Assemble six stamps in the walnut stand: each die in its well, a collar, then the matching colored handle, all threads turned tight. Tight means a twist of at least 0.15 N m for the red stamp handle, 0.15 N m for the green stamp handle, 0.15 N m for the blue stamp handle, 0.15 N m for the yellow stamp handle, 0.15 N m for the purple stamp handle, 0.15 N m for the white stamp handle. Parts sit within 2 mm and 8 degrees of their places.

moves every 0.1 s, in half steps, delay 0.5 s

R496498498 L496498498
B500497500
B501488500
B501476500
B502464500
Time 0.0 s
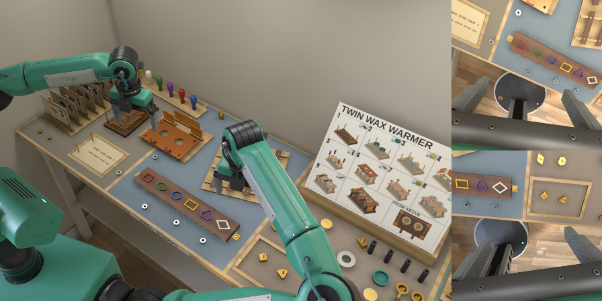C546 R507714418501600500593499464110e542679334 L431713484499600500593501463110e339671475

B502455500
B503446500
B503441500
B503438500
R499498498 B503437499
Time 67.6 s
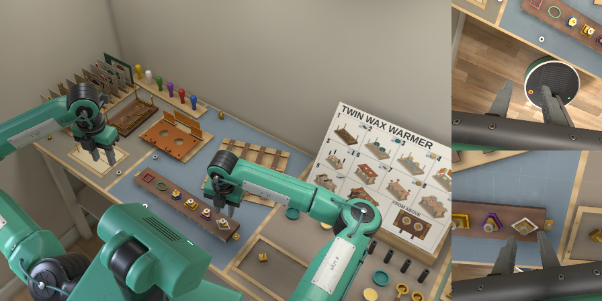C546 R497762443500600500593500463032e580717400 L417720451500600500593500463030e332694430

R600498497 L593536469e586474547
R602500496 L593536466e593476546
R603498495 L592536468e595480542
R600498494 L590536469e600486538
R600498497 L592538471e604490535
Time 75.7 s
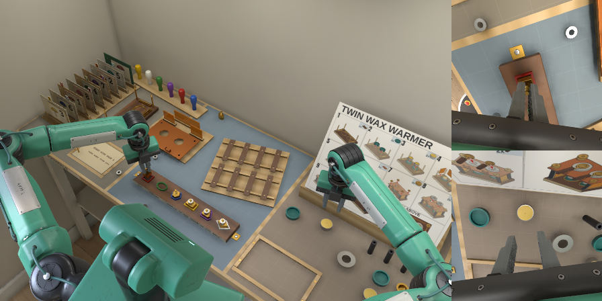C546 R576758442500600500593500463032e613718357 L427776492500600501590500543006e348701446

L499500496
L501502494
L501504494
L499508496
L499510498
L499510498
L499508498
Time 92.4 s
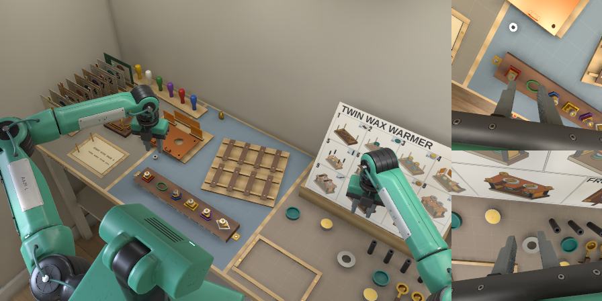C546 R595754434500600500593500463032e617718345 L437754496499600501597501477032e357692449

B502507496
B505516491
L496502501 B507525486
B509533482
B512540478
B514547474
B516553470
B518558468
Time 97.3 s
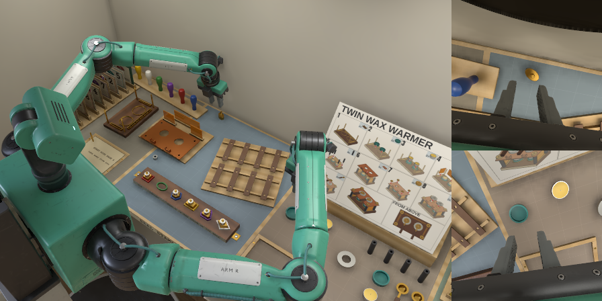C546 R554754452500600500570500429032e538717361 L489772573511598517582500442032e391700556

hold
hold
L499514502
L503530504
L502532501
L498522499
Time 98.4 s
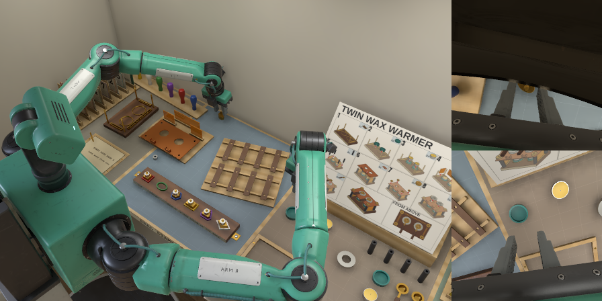C546 R554754452500600500570500429032e538717361 L491783574512598517582500442032e394706556

hold
hold
L498494499
L496472498
L496444495500498500500
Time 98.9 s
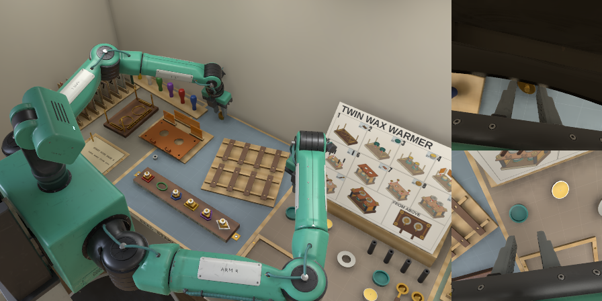C546 R554754452500600500570500429032e538717361 L491783574512598517582500442008e394706556

L487420482500494500500
L477414461500490500500e478446495
L464428439500490500500e472446497
L456452420500490500500e469456499
L451472413500488500500
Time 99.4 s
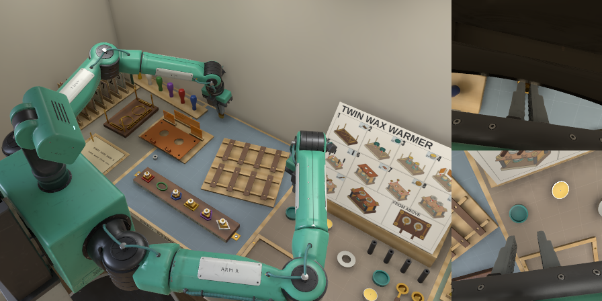C546 R554754452500600500570500429032e538717361 L491777574512598517582500443006e393703556

L449486408497486501500
L448496405497486501500
L448498405500486500500
L450500406500486500500e492476494
L450500406497488501500e498476490
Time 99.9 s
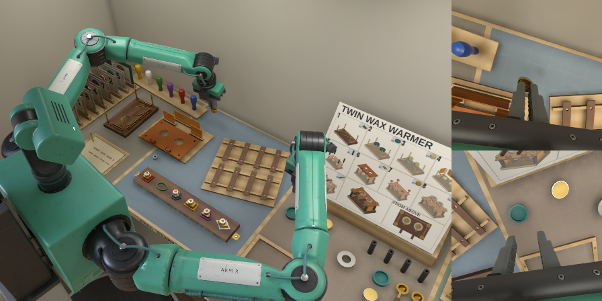C546 R554754452500600500570500429032e538718361 L481761556510598519587500451006e384689555

L448500405497488501500e503478490
L446500404499486502500e508480489
L448500405500486500500e515480485
L450500406498486499500e521482482
L450500406497488501500e524480481
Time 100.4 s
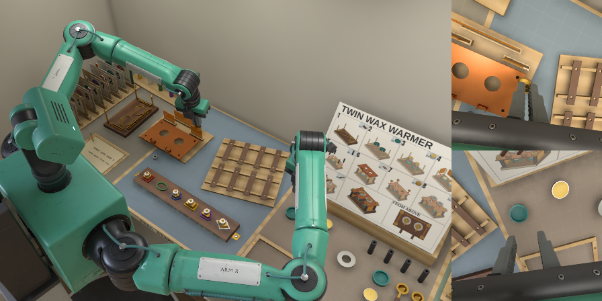C546 R554754452500600500570500429032e538718361 L468761531508598520593500463006e380682554

L448504405499488502500e532480478
L448512405500488500500e541484474
L452524411498488499500e548492473
L458540424497490501500
L467554442499492502500
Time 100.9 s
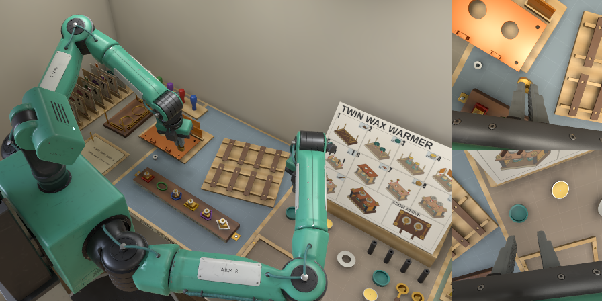C546 R554754452500600500570500429032e538718361 L454761505505598520597500475006e383675550

L481552467500494500500
L490540485498496499500
L494520495
L496504498500498500500
hold
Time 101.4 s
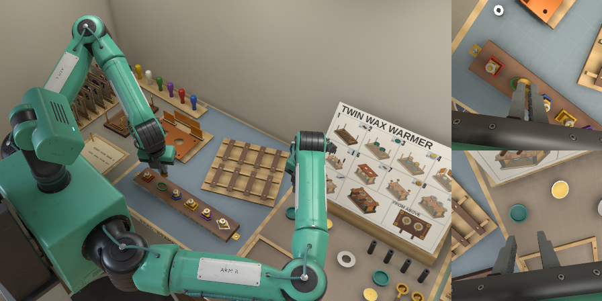C546 R554754452500600500570500429032e538718361 L442769483503598521599500485006e397674543

hold
L498500504
L496502507500502500500
L495502506
L495504504
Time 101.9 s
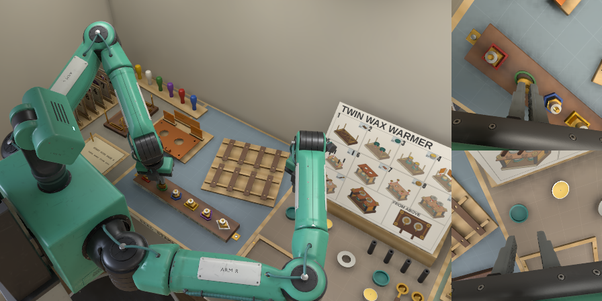C546 R554754452500600500570500429032e538718361 L441775481502598521599500488006e401677542

L497508501
L497510501
L497510501
L497508501
L497504501
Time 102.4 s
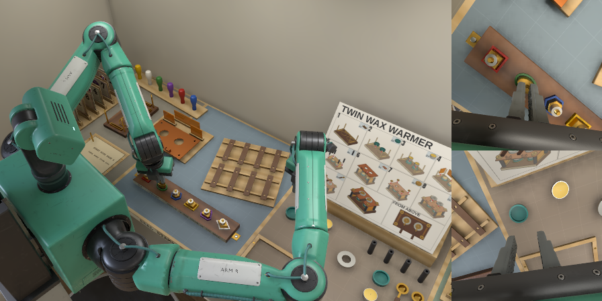C546 R554754452500600500570500429032e538718361 L441776482502598521599500487006e400678543

hold
hold
L497498501
hold
hold
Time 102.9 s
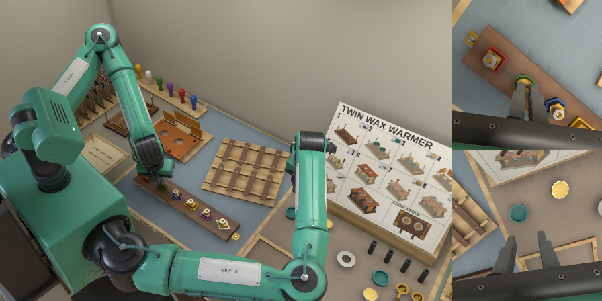C546 R554754452500600500570500429032e538718361 L441778482502598521599500487006e401679543

hold
hold
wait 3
L497498501500500500524
hold
hold
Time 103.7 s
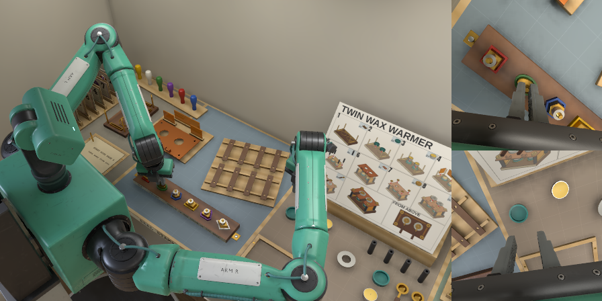C546 R554754452500600500570500429032e538718361 L441778482502598520599500487006e401679543

hold
L498494499
L495474504500502500500
L492456519498506499500
L486460549494518499500
L478472577490530502500
L475486586489534503500e384524554
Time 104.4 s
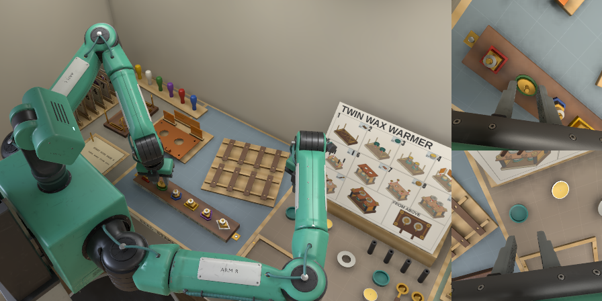C546 R554754452500600500570500429032e538718361 L440778482502598520599500487030e401679543

L476496580489532503500e395528542
L478502577491534504500
L478508577490534506500
L477522574490532506500
L480536564493530505500
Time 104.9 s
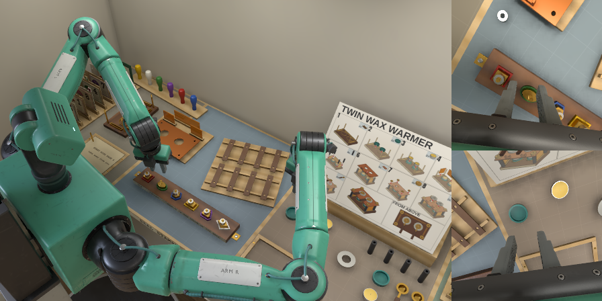C546 R553754452500600500570500429032e538718361 L437769495504599514596500471030e377680554

L486542540495524504500
L493536519496516503500e497522505
L497520505
L500504500500502500500
hold
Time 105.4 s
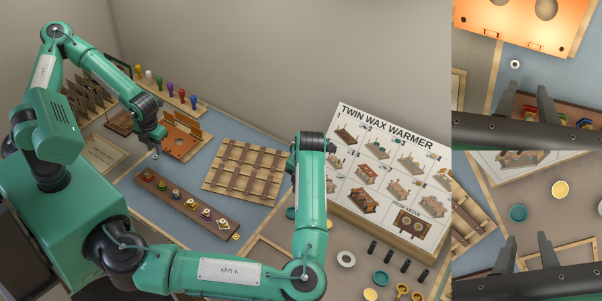C546 R553754452500600500570500429032e538718361 L432773515502600502582500443030e354691562

hold
L496522495
L492544494
L493544496
L496532498
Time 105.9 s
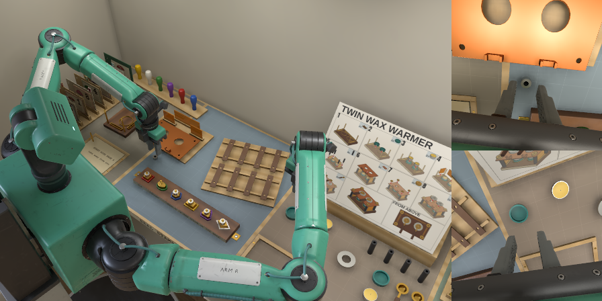C546 R553754452500600500570500429032e538718361 L431780520500600500576500435030e354694563

L498516499
hold
L498504499500500500470
hold
hold
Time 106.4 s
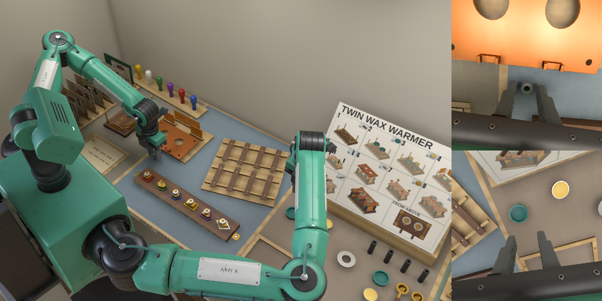C546 R554754452500600500570500429032e538718361 L430788519500600500576500435030e356699564

hold
L501490498
L500466496e497476494
L503438486501502498500e498462490
L505420469500504500500
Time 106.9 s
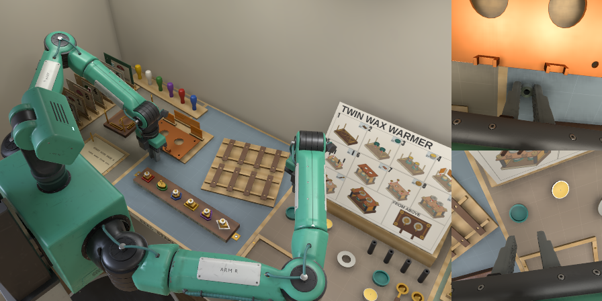C546 R553754452500600500570500429032e538718361 L430789519499600500576501435017e356699564

L513426446500504500500
L521448425500504500500
L526472412500506500500e580470481
L525490405500506500500e592474476
L524502407497506501500e595484473
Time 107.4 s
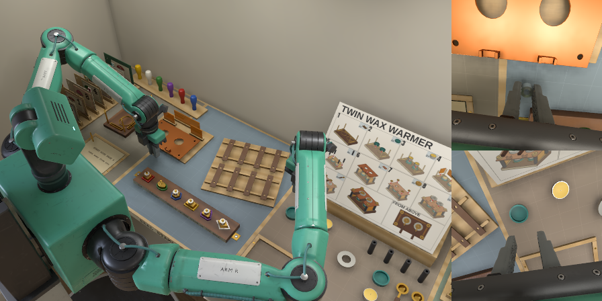C546 R553754452500600500570500429032e538718361 L431777516500600500575500434017e356692562

L522510415497504501500
L516514434498504499500
L511520458
L504518479
hold
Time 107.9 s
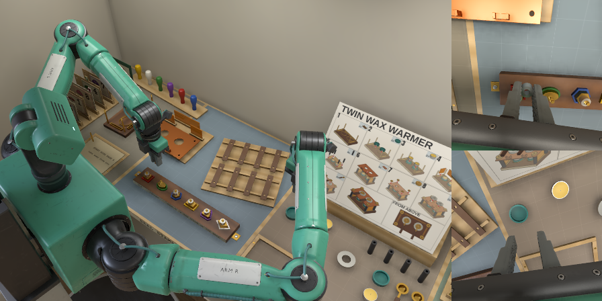C546 R554754452500600500570500429032e538718361 L438770492500600500572501430017e377684556

hold
hold
hold
L497500501
L495504502
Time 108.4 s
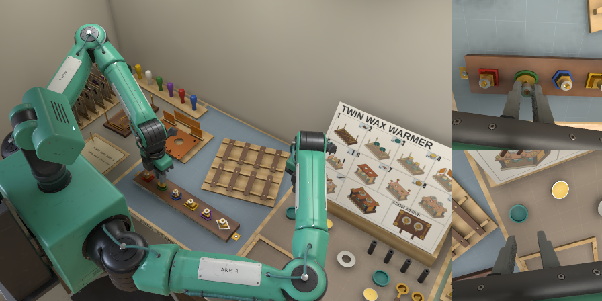C546 R554754452500600500570500429032e538717361 L441774482500600500570500429017e390685552

L495508502
L497508501
L498508499
L498510499
L497510501
L497510501
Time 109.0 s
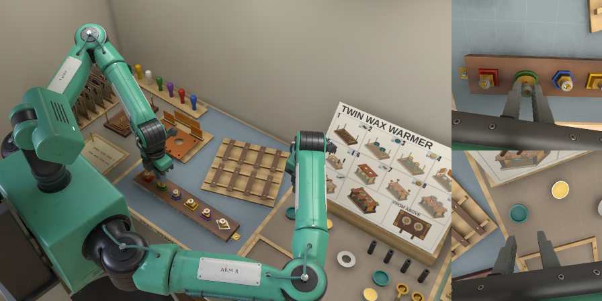C546 R554754452500600500570500429032e538717361 L440775482500600500570500429017e389686552

L496510500
L498510499
L498508499
L497504501
hold
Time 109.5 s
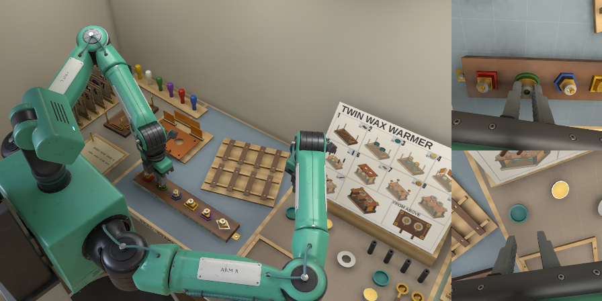C546 R554754452500600500570500429032e538717361 L440778482500600500570500429017e391688552

hold
L496500498500500500515
hold
hold
hold
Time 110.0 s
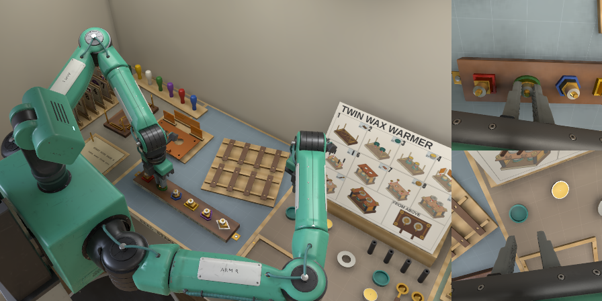C546 R554754452500600500570500429032e538717361 L440780482500600500570500429017e391689552

L497498501
L497480501e493484496
L497452501501500498512
L494434520501498498500
L488426548500496500500
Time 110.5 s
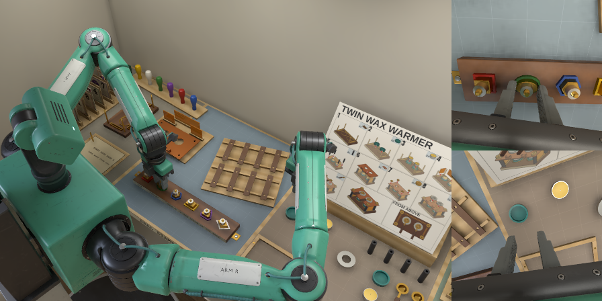C546 R554754452500600500570500429032e538718361 L440780482500600500570500429032e391689552

L482440574500494500500
L480462591500492500500e406502525
L477480601500492500500e407512522
L478490603500492500500e410522521
L478496603502492501500e419524516
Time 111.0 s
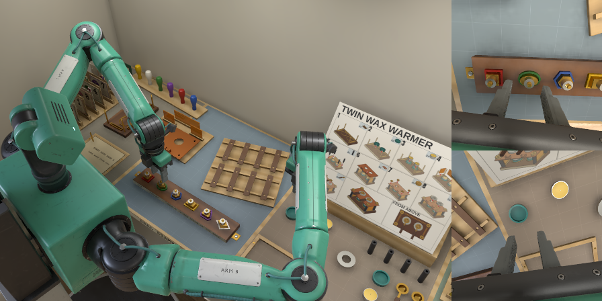C546 R554754451500600500570500429032e538718361 L439768487500600500571500430044e381682554

L478498602502492501500e428524512
L478500603502490501500e432524509
L477500601503490499500e438526506
L477498601503490499500e447522502
L478498602500490500500e454520501
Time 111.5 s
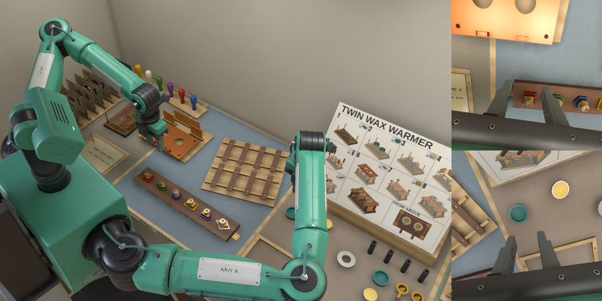C546 R554754452500600500570500429032e538718361 L434762514500600499576499436044e355686560

L478498602500492500500e464516499
L478500602502492501500
L478498602502490501500
L479498600503490499500
L478498602503490499500
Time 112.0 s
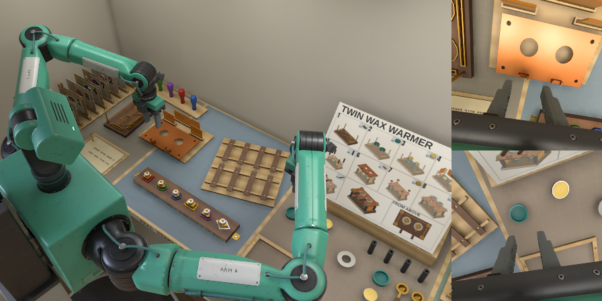C546 R553754452500600500570500429032e538718361 L429762543500600499582500443044e338692561

L477498601500490500500e497506501
L478498602500492500500
L479496600503492499500
L480498598503492499500
L480498598502492501500
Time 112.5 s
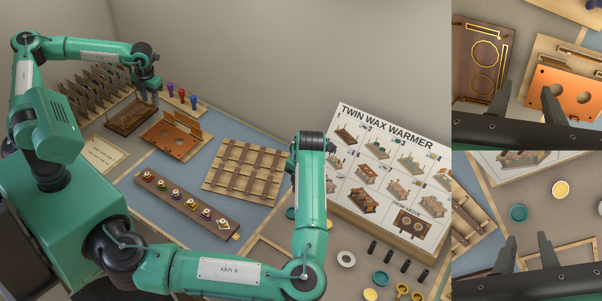C546 R553754452500600500570500429032e538718361 L422762574500600500587500451044e330697561

L481500592502492501500e529502506
L481500583502492501500e531498505
L484500573502494501500
L486500565501496498500
L488504557501496498500
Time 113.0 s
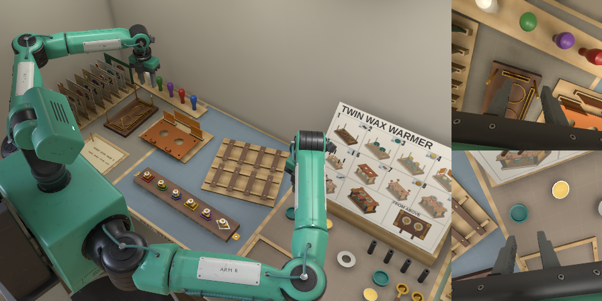C546 R553754452500600500570500429032e538718361 L418762600500600500591500458044e332699562

L489506546502496501500
L493508535
L494512524
L495508513
L498502504
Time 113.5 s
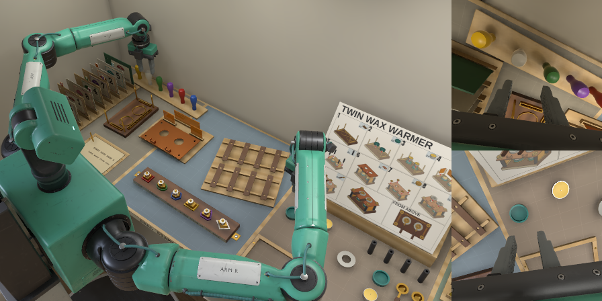C546 R553754452500600500570500429032e538718361 L414763620500600499593499463044e339700563

L498498499501498498500
L499498497
hold
L501516498
L502540496
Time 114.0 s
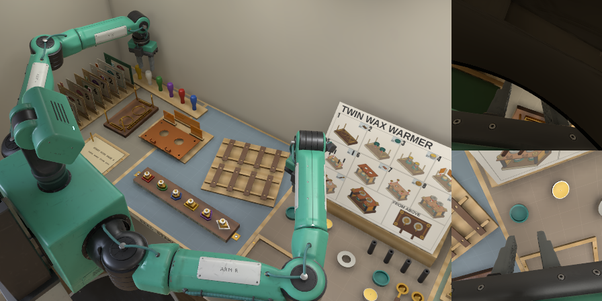C546 R553754452500600500570500429032e538718361 L412766627500600500593500464044e343702564

L501546498
L499540497
L499522497
hold
L499498497
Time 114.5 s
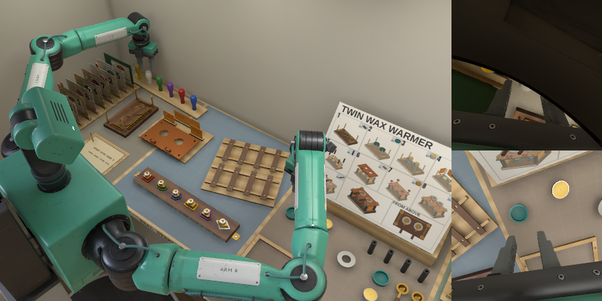C546 R553754452500600500570500429032e538718361 L413770627500600500593500464044e343704564

L499498497500500500471
hold
hold
hold
L499490497
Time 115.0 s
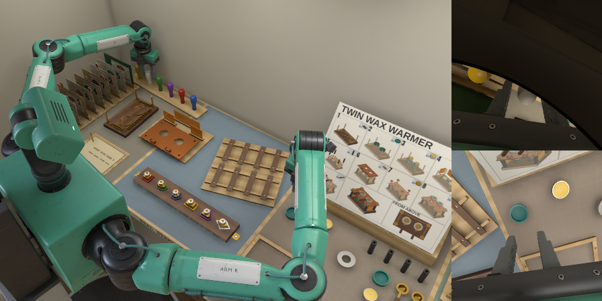C546 R553754452500600500570500429032e538718361 L413776626500600500593500464044e343706565

L499464497500498500500
L504440488500494500500
L511424465500484500500e498464495
L522422441500474500500e493458492
L532440422500470500500e493464492
L538464409499470502500
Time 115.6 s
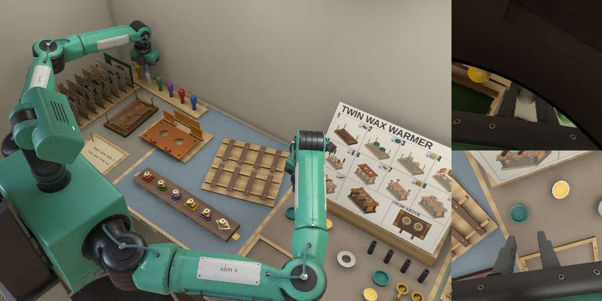C546 R553754452500600500570500429032e538718361 L413775626500600500593500465025e343705565

L541482404498468499500
L542494402498468499500
L543498401498466499500
L543498401498466499500e520480497
L543498401498464499500
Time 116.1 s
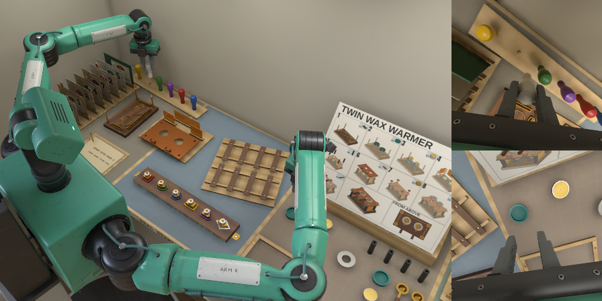C546 R553754452500600500570500429032e538718361 L419757613500600501599500484025e339696562

L542498402498464499500
L541498404498464499500
L539498403498464499500
L538498405498464499500e544476494
L539498408498464499500e549472492
